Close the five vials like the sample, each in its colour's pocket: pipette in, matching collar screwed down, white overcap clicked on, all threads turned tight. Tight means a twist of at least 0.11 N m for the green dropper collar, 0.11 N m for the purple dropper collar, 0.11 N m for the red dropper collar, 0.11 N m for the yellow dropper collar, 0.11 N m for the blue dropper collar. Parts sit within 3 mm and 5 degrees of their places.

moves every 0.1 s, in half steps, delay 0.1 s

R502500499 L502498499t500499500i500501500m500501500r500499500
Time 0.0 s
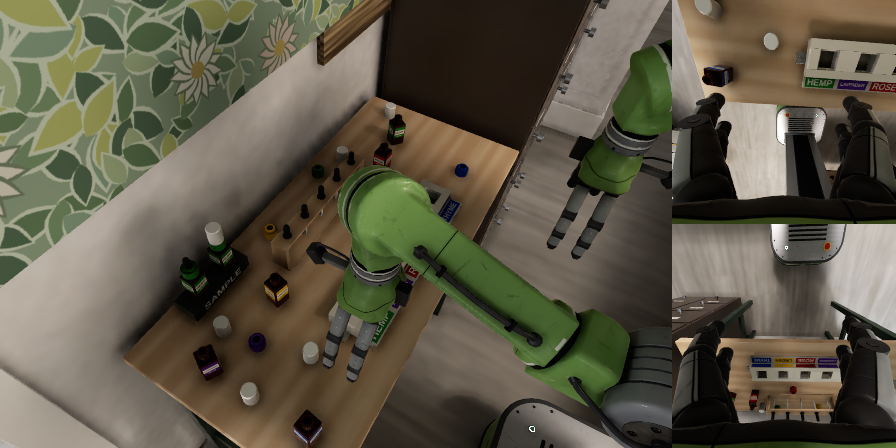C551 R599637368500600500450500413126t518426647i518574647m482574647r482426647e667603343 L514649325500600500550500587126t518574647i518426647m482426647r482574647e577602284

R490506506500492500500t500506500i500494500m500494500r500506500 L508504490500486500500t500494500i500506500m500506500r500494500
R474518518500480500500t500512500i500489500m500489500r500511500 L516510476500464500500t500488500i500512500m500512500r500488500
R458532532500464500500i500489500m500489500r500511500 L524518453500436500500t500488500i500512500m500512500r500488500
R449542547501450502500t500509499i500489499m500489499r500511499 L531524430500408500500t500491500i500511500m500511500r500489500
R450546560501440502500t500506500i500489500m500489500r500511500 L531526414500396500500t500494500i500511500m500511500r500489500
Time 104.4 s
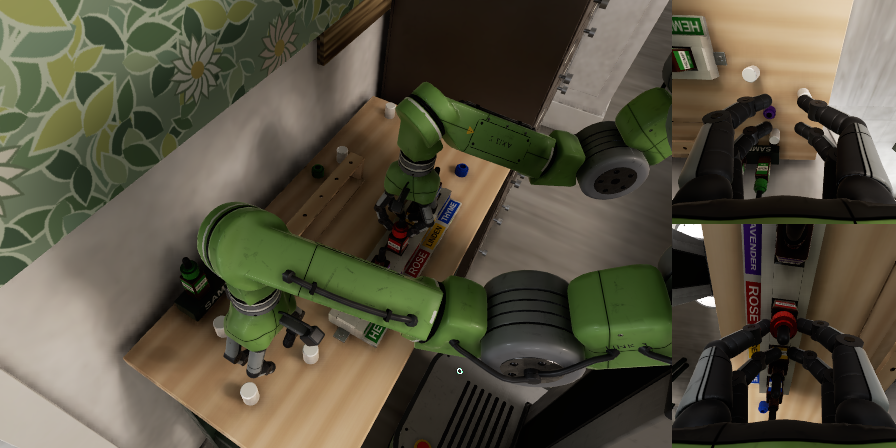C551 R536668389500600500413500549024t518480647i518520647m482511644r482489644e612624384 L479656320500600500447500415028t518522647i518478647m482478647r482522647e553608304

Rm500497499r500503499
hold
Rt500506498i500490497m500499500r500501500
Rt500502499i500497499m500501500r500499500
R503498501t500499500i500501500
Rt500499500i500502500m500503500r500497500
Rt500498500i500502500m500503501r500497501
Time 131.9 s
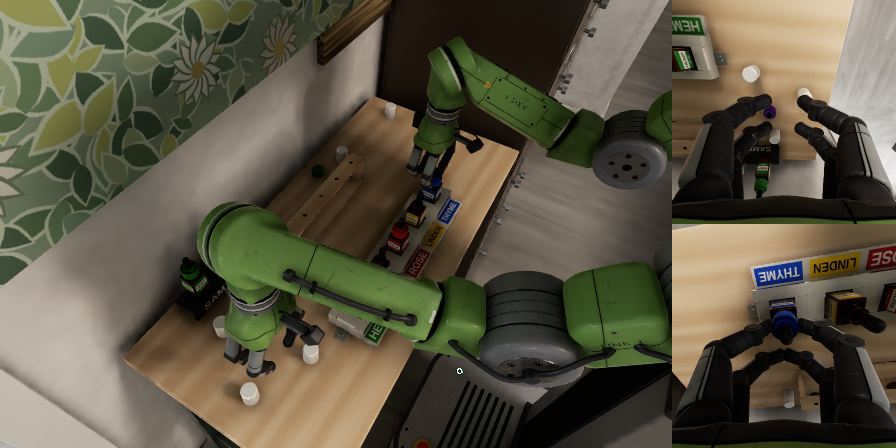C551 R552669422500600500431500428021t519482645i518520646m482505640r482495640e619619385 L479656320500600500447500415028t518522647i518478647m482478647r482522647e553609304

R516498506500604500500
R516500502500606500500
R518500498500606500500
R518500495500604500500
R516498494500600500500
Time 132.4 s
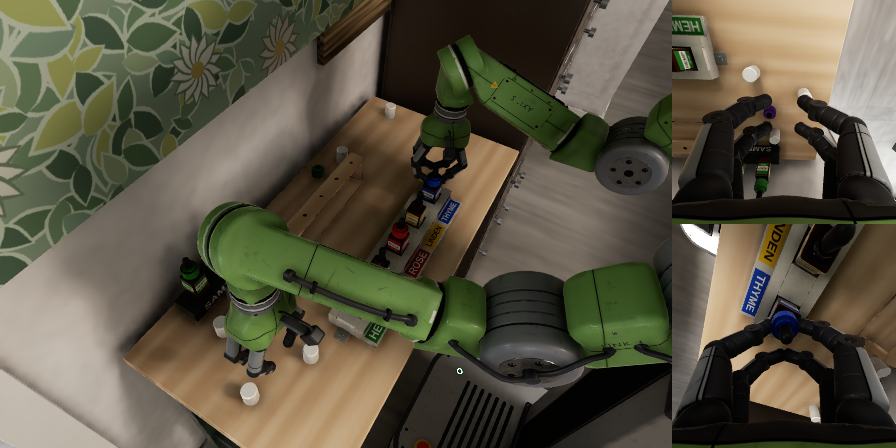C551 R556669423500600500401500517021t519482645i518520646m482505640r482495640e621621384 L479656320500600500447500415028t518522647i518478647m482478647r482522647e553609304

R513498494499584498500
R508498494500562500500
R505498497500534500500
R503498498500512500500
hold
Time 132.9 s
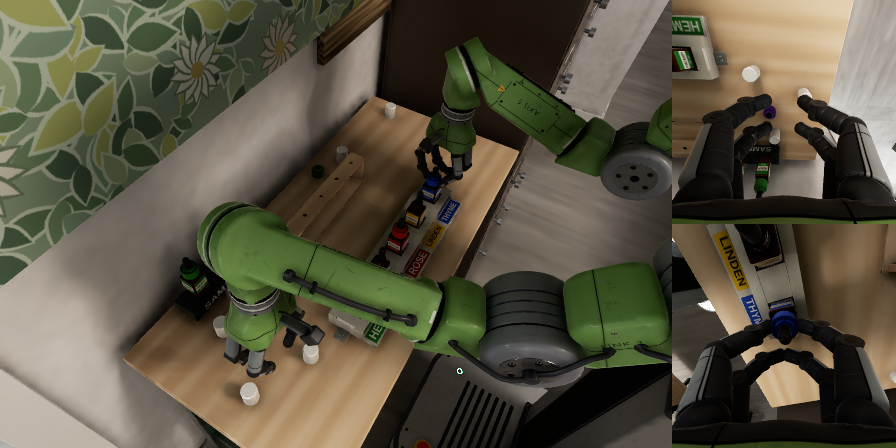C551 R559669422500600500432500573021t518482645i518520646m482505640r482495640e623623383 L479656320500600500447500415028t518522647i518478647m482478647r482522647e553609304

hold
R502500499t501520491i500470486m500484491r500516491 L489498481
Rt500507498i500489497m500494498r500506498 L476498461
Rt500499500i500501500m500501500r500499500 L472498454
Rt500499500i500501500 L475498459
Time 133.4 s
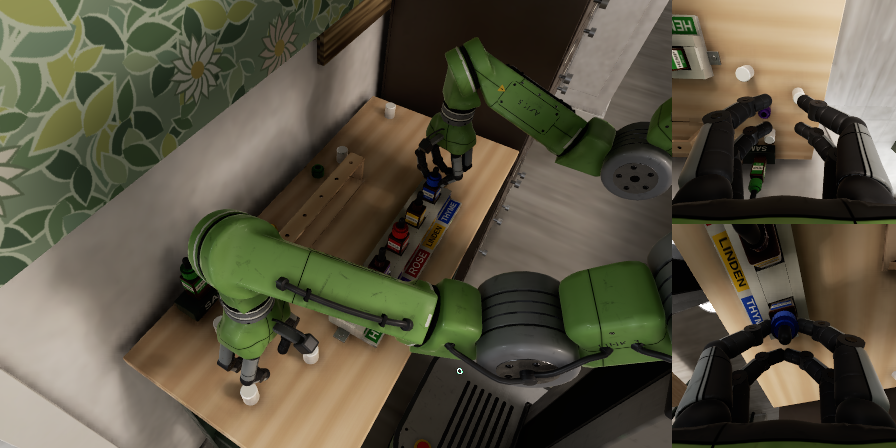C551 R559669422500600500432500574022t518482645i518520646m482505641r482494641e624623383 L476656316500600500447500415028t518522647i518478647m482478647r482522647e551608303

R503498501t500499500i500502500m500501500r500499500 L486500476
R503494501t500498500i500502500m500502500r500498500 L496498491
R501472502t500494500i500505500m500508502r500492502
R495446503500496500500t501491500i500508500m500516503r500484503
R474422508502478499500i500505500m500517504r500483504
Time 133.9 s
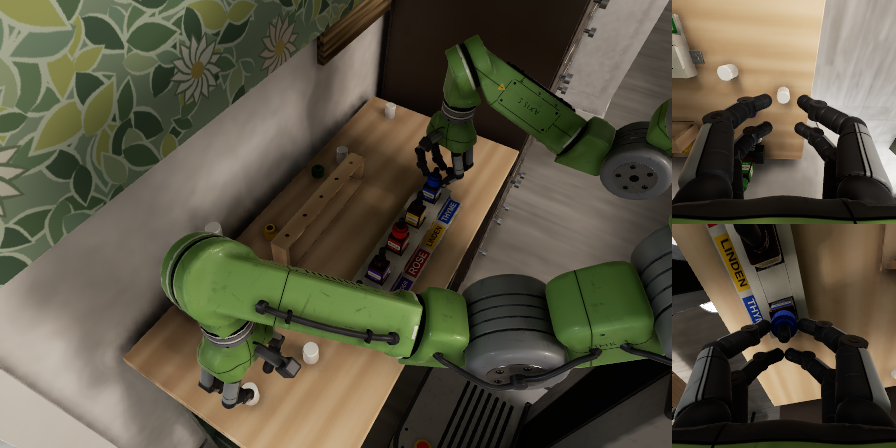C551 R559667422500600500433500574030t518478646i518524646m482509642r482491642e623622383 L472656310500600500447500415028t518522647i518478647m482478647r482522647e548608302

R450416514503456498500t501497500m500514503r500486503
R417438527507430496500m500509502r500492502
R392472533508410494500r500495501
R385504536511400495500m500503501
R383524537512398499500t500500501
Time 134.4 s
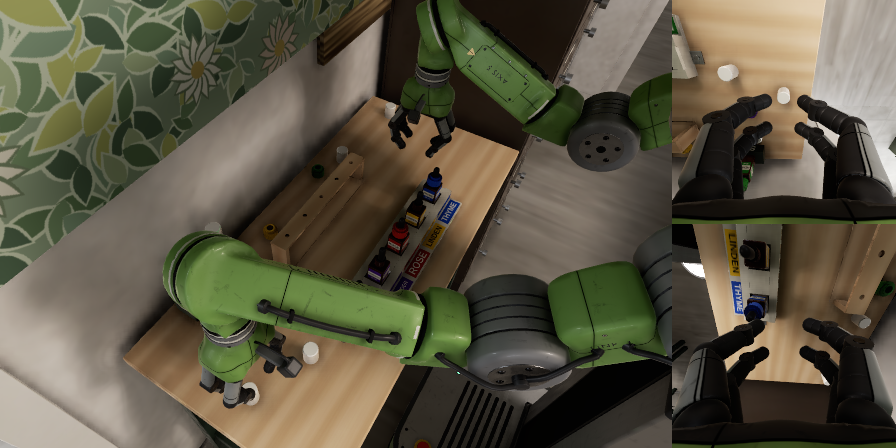C551 R542651427502600505406500534041t519471646i518529646m482527646r482473646e606614392 L472656310500600500447500415028t518522647i518478647m482478647r482522647e548608303

R385536536512398504500r500499501
R386540535512398507500
R389544536510402508500
R392550536508404512500
R400562533506412513500
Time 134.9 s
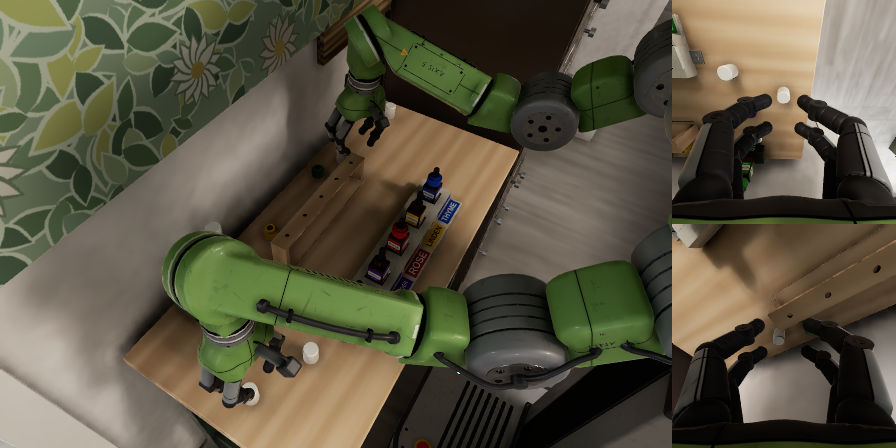C551 R510660437493599513416502445041t519471647i518529646m482529646r482471647e585610399 L472656310500600500447500415028t518522647i518478647m482478647r482522647e548608302

R415570531505424511500
R442568522504446509500
R469556511503470508500
R489534502502488506500
R500512500
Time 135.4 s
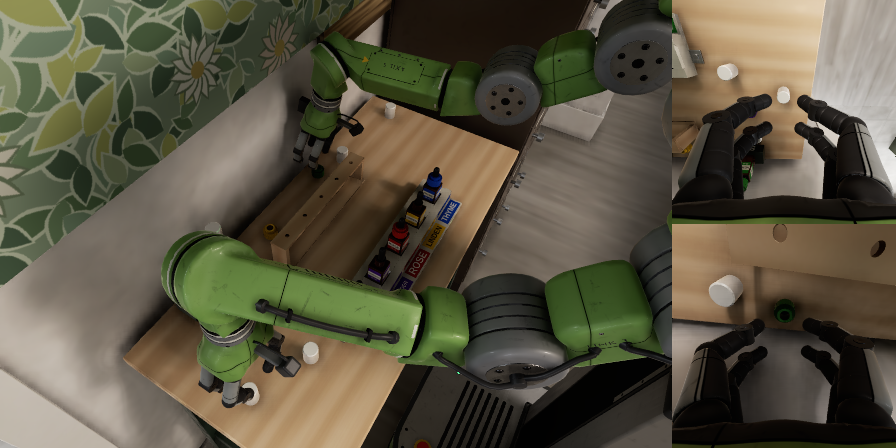C551 R490676444481598509461501408041t519471647i518529646m482529646r482471647e572604406 L472656310500600500447500415028t518522647i518478647m482478647r482522647e548608302

R504504499
hold
R503500501
hold
hold
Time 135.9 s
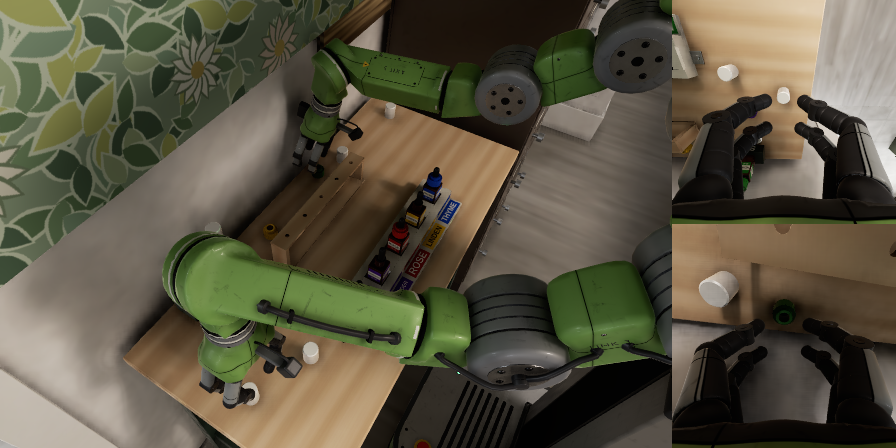C551 R490678444479597509462500407041t519471647i518529646m482529646r482471647e573604406 L472656310500600500447500415028t518522647i518478647m482478647r482522647e548608302

hold
L504498502
hold
hold
hold
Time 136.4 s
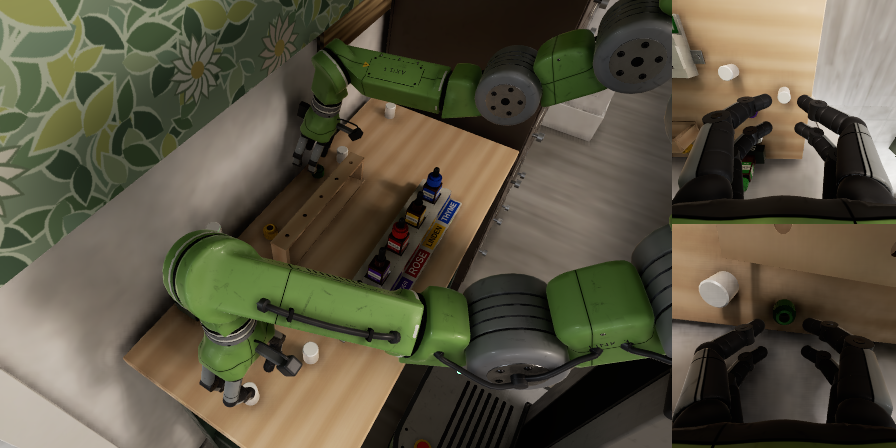C551 R490678444479597509462500407041t519471647i518529646m482529646r482471647e573605406 L472656311500600500447500415028t518522647i518478647m482478647r482522647e548608303

R500514500
R499528498
R501534497
R502528499
R503518498
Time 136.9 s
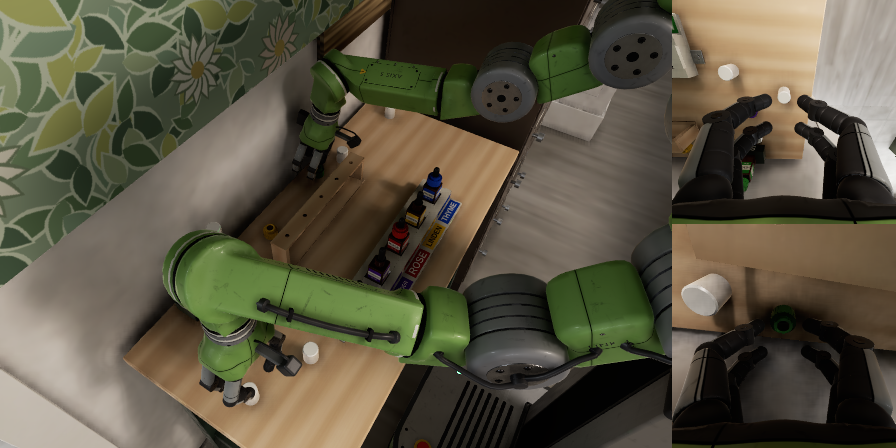C551 R490684444480598509462500407041t519471647i518529646m482529646r482471647e571604407 L472656311500600500447500415028t518522647i518478647m482478647r482522647e548608303

hold
hold
hold
hold
Rt500506499i500495500m500495500r500506499
Ri500490500m500489500r500511499
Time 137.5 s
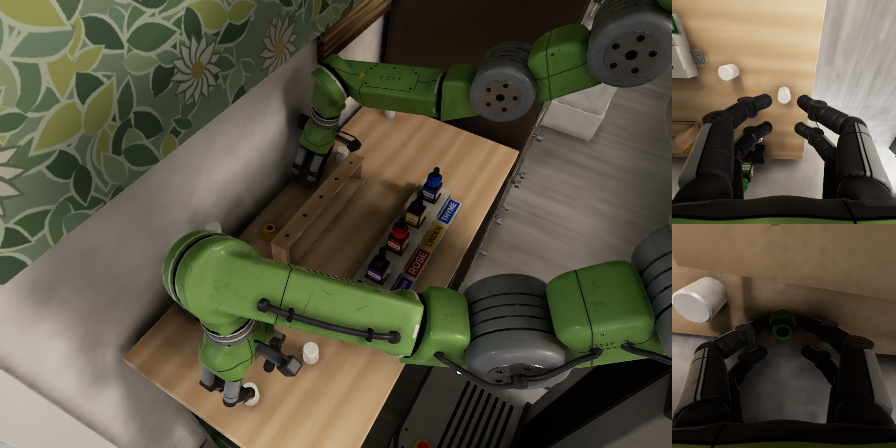C551 R490686443479597509462500407041t519471647i518529646m482529646r482471647e571603407 L472656311500600500447500415028t518522647i518478647m482478647r482522647e548608303

Rt500506500i500490500r500510500
R503498501t500504500i500496500m500495500r500504500
Rt500504500i500496500m500497500r500503500
Rt500502499i500497499m500497499r500503499
Rt500507498i500487496m500488496r500512496
Rt500513495i500479492m500480492r500520492
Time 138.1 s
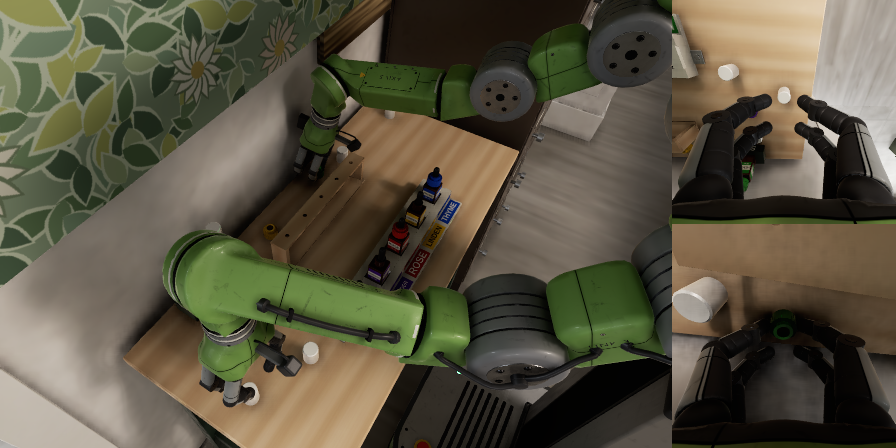C551 R490685443479597509462500407026t519479647i518521647m482519646r482481646e571603407 L472656311500600500447500415028t518522647i518478647m482478647r482522647e548608303

R503484498500498500500t500515494i500477490m500480491r500520491
R504458495500494500500t500517494i500478491m500486494r500514494
R508434480500472500500t500515495i500480492m500492497r500508497
R517414453500440500500t500514495i500481493m500493498r500507498
R526416430500412500500t500513496i500483494m500495498r500505498
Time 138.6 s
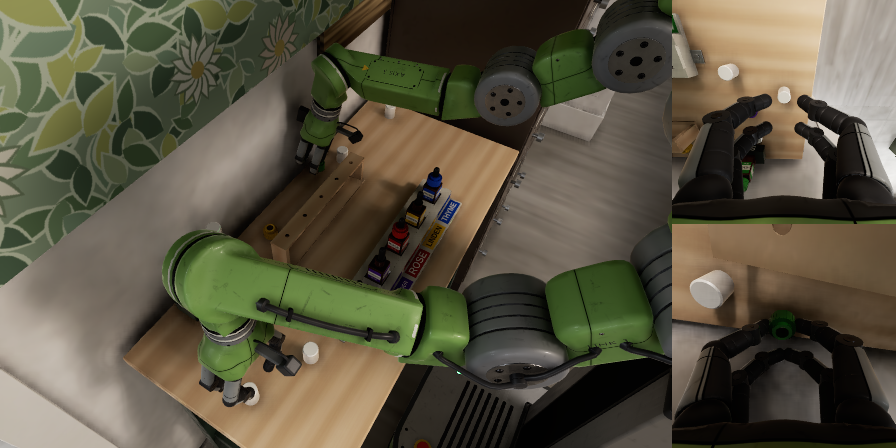C551 R490678442479597507470500405022t519480646i518518646m482506642r482494642e574605406 L472656311500600500447500415028t518522647i518478647m482478647r482522647e548608303

R527432417499396498500t500512497i500485495m500496499r500504499
R528452412499388498500t500510497i500486495m500498499r500502499
R527464410497384499500t500509497i500488496m500499500r500500501
R527472410497384499500t500506498i500491498m500502501r500498501
R525478411499384498500t500505498i500493498m500504501r500496501
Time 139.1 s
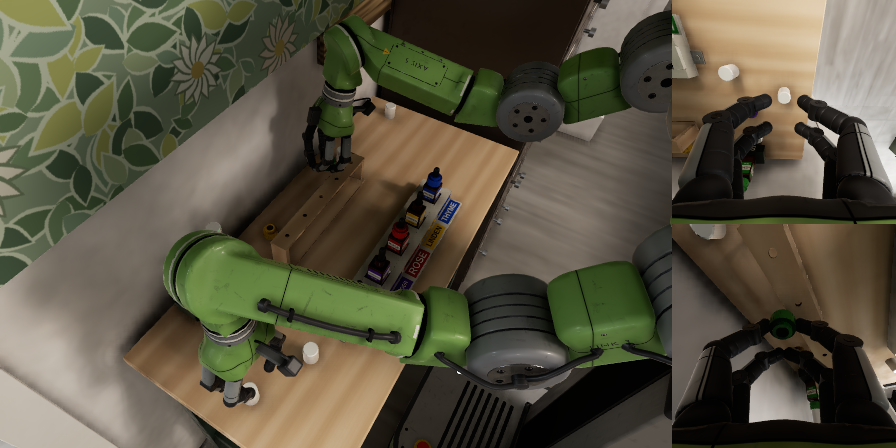C551 R497662420481597488558501419023t519479647i518519646m482506643r482493643e580608400 L472656310500600500447500415028t518522647i518478647m482478647r482522647e548608303

R527484407499384498500t500504499i500495499m500506502r500495502
R527484407499386498500t500503499i500496499m500506502r500494502
R527488407497386499500i500495499m500504501r500496501
R527488407497384499500t500504498i500494498m500501500r500499500
R527490407499386498500t500505498i500492497m500498499r500502499
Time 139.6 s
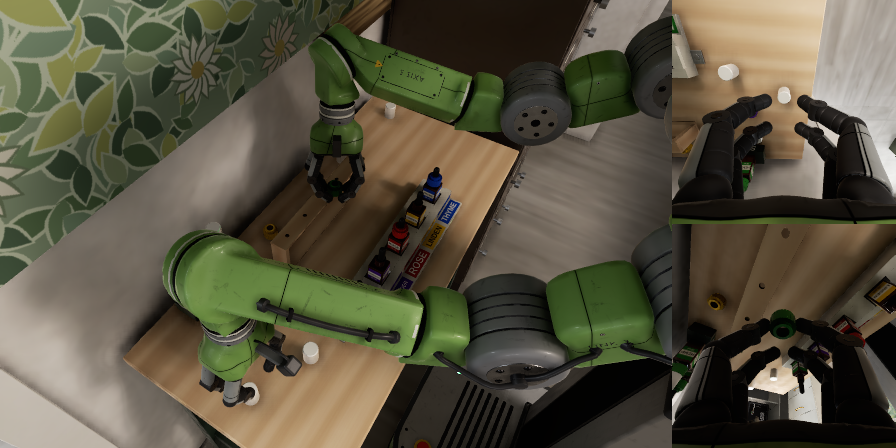C551 R504657396502598478599500511025t519479647i518520647m482513645r482487645e578604393 L472656310500600500447500415028t518522647i518478647m482478647r482522647e548608303

R527490407500386500500t500506498i500490497m500496499r500504499
R526490408498386501500t500509497i500487495m500493497r500507497
R527490407497386499500t500511497i500485495m500492497r500508497
R530492408499388498500
R529494411500388500500t500510497i500487495m500497499r500503499
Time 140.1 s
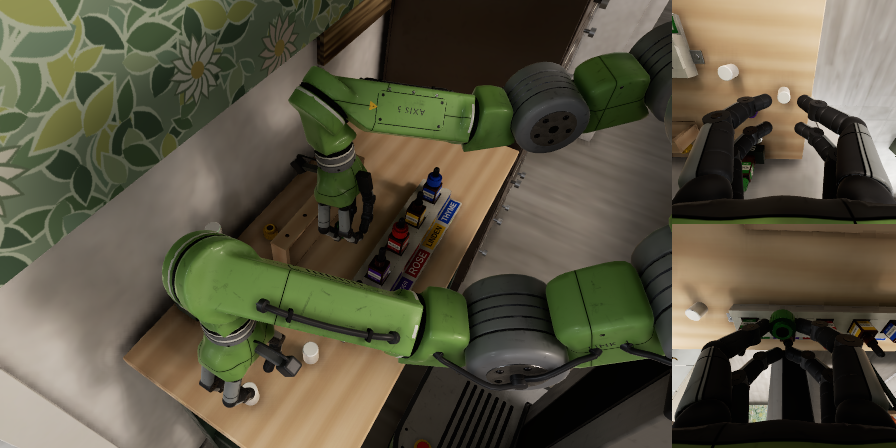C551 R511655371521597491540500592023t519479646i518519646m482507643r482492643e575596381 L472656310500600500447500415028t518522647i518478647m482478647r482522647e548608303

R527496422498402501500t500508497i500488496m500500501r500500501
R522498440498426501500t500507498i500491497m500502501r500498501
R514502464499452498500t500505498i500492498m500503501r500497501
R506502484499478498500i500494498m500504501r500496501
Rt500504499i500495499m500504502r500496502
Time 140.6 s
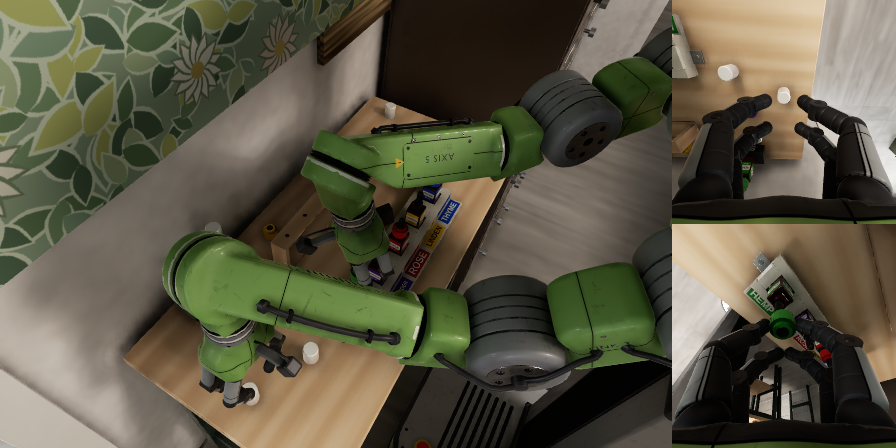C551 R517654353521597509463500593024t519479647i518519646m482508644r482492644e578592370 L472656310500600500447500415028t518522647i518478647m482478647r482522647e548608303

Ri500494498m500503501r500497501
Rt500506498i500490497m500498499r500502499
hold
Ri500491497m500498499r500502499
R503506501
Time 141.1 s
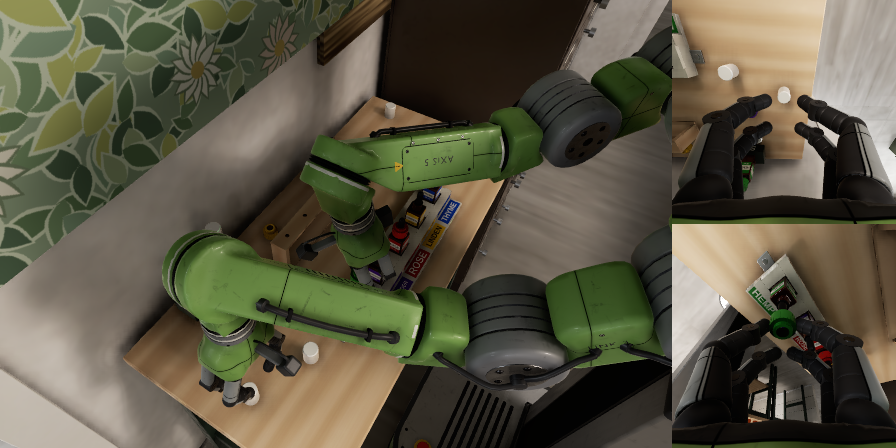C551 R516655352521597509462500592024t519479647i518519647m482510644r482490644e577592370 L472656311500600500447500415028t518522647i518478647m482478647r482522647e548608303

R503520501
R504532502t500507498i500490497m500499500r500501500
R503538501
R501538502
R503534501499500503500
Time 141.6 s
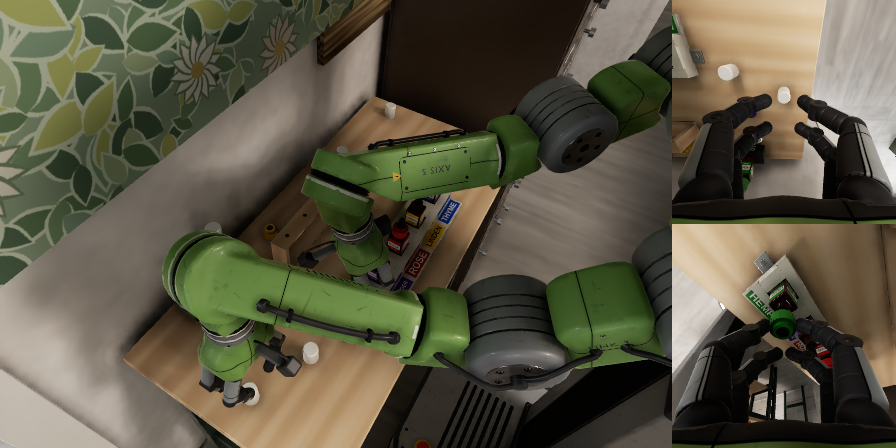C551 R517661353522597509462500592024t519479646i518519646m482509644r482491644e577595370 L472656310500600500447500415028t518522647i518478647m482478647r482522647e548608303

R503524501t500506498i500491497m500501500r500499500
R503510501501504502500
R503500498500520500500t500505499i500492498m500502501r500498501
R504500495500544500500
R504500492500572500500t500507498i500491497m500499500r500501500
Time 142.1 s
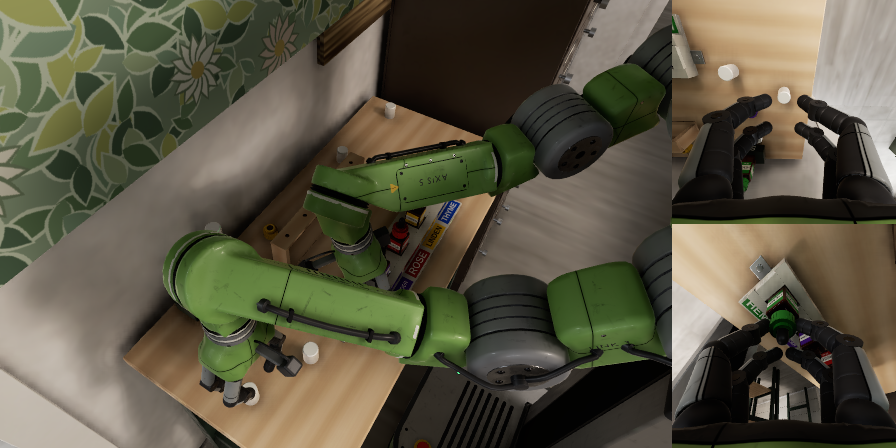C551 R516666352521597508467500594024t519479646i518519646m482509644r482490644e577597370 L472656310500600500447500415028t518522647i518478647m482478647r482522647e548608303

R503502491500598500500t500506498r500501499
R499502488500612500500i500492498m500501500r500499500
R498500489500618500500t500505499i500493499
R496502491500618500500t500504499i500493498
R494502492500618500500
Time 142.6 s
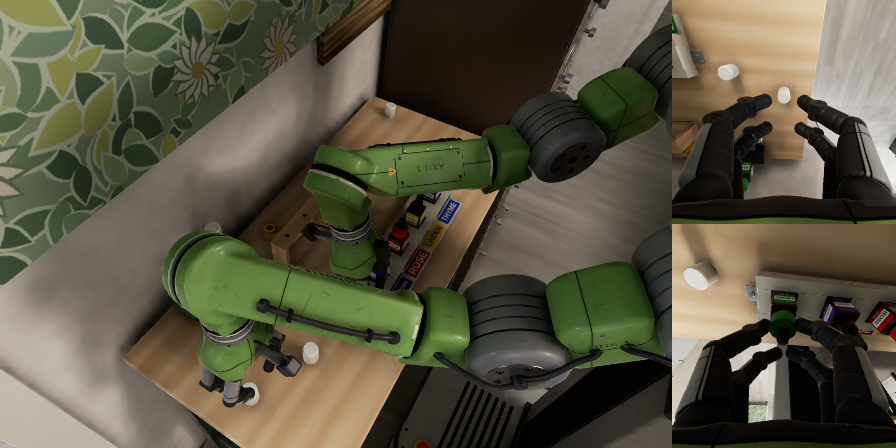C551 R516666349519597489552500586024t518480646i518520647m482510644r482490644e579603373 L472656310500600500447500415028t518522647i518478647m482478647r482522647e548608303

R491502494500618500500
R491502497500618500500
R490500499500618500500t500505498i500492498
R489502502500618500500m500499500r500501500
R491502504500618500500t500506499i500491498
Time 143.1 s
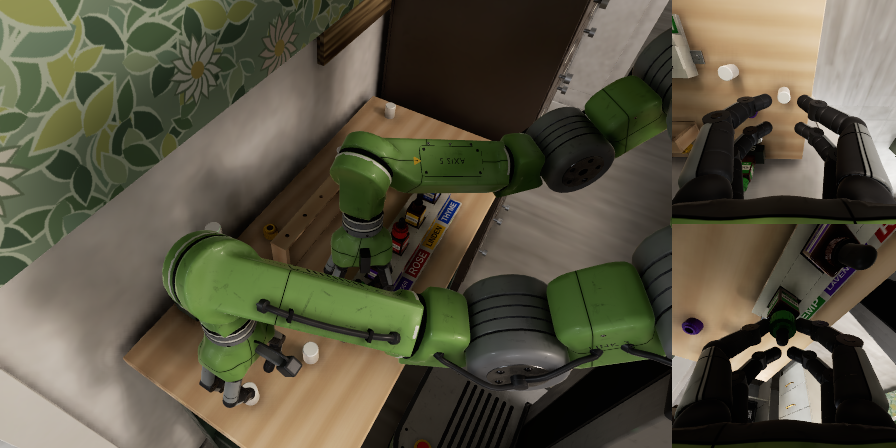C551 R512666347499598478600500495024t518479647i518519646m482511644r482489644e588612376 L472656310500600500447500415028t518522647i518478647m482478647r482522647e548608303

R491500508501618502500t500507498i500490497m500497499r500503499
R492502510501618502500i500488497m500497499r500503499
R495502511500618500500t500506498i500490497m500499499r500501499
R497500514500618500500t500504499i499492498m500502501r500498501
R500502514501616502500i499494498m500504501r500496501
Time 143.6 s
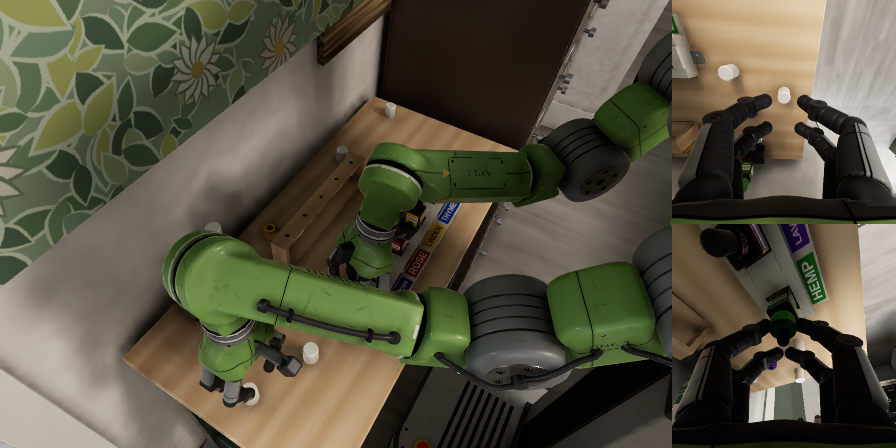C551 R509667349480598491541500409023t518480647i518519647m482508644r482492644e595616376 L472656310500600500447500415028t518522647i518478647m482478647r482522647e548608303

R503502515501616502500t501503499i499494498
R506500516500618500500i499495499m500503501r500497501
R509500513500618500500i499494499m500501501
R511502512500618500500t500506498i499491497m500498499r500502499
R513502508502618499500i499489497m500496499r500504499
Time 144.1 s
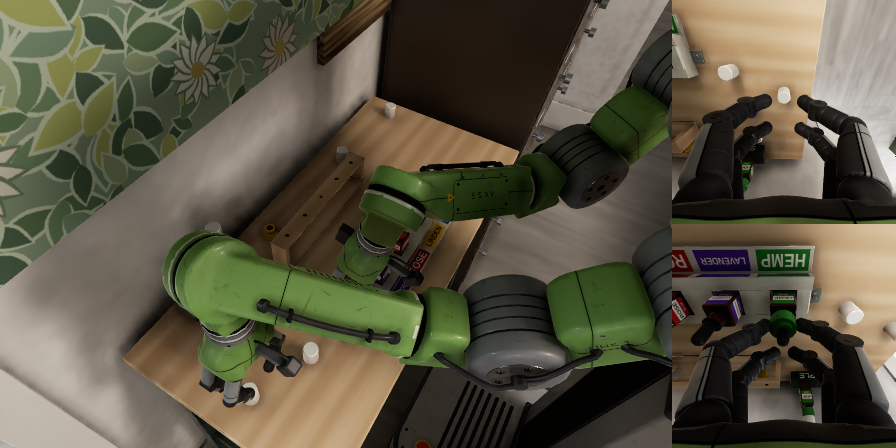C551 R509667353482598513439500420024t519479647i518520647m482512645r482487645e592616372 L472656310500600500447500415028t518522647i518478647m482478647r482522647e548608303

R516500506502618499500i499489497
R517500503501616502500t500506498i499489497
R516500502501616502500i499490497
R513500498500592500500i499491497m500501500r500499500
R509500499500546500500t500505499i499493498m500502501r500498501
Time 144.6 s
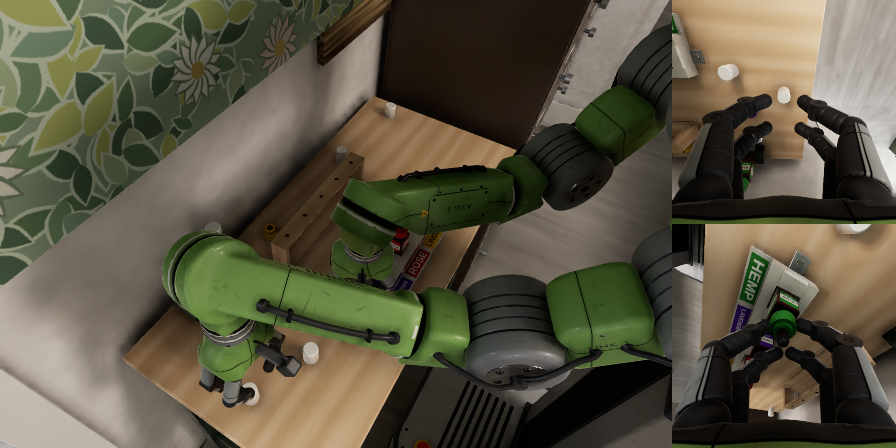C551 R513667355503597522401500516024t518479646i518519646m482508644r482491644e583612369 L472656310500600500447500415028t518522647i518478647m482478647r482522647e548608303

Ri499493498m500503501r500497501
Rt500504499i499493498
Ri499494498
Rt500502499i499497499
R503498501t501500500i500499500m500499500r500501500
Rt500499500i500501500m500500499r500500499
R501498502500500500500t500498500i500501500m500501500r500499500
